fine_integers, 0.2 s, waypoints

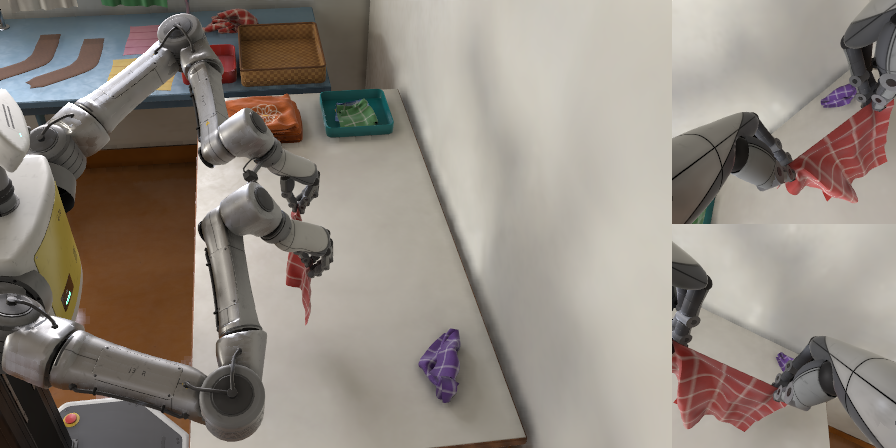R 612 -16 277, 3 18 -98, 100 -8 1, 0, tips 18 47 135, 27 55 136, 6 56 136, -11 51 131. L 605 147 289, 0 7 -100, -100 0 0, 0, tips 17 -42 135, 24 -52 135, 6 -50 135, -11 -51 131. Base. Camera 514 -995 1288, 11 73 -68, 99 -13 2
61182,-1622,27715,-22174,-20558,-2130,0,1788,4682,13461,2671,5460,13588,621,5560,13616,-1121,5114,13136,60542,14679,28932,-21820,21917,839,0,1699,-4178,13525,2423,-5214,13491,596,-5006,13479,-1137,-5124,13130,0,0,0

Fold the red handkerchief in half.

60002,-1245,27762,-21751,-21640,-1240,0,2070,7138,12384,2118,3897,12898,573,4634,13176,-1122,5182,13135,59585,15294,28397,-21443,22293,830,0,1997,-6867,12427,2111,-3881,12862,559,-4383,13139,-1138,-5149,13129,-4,-4,-1
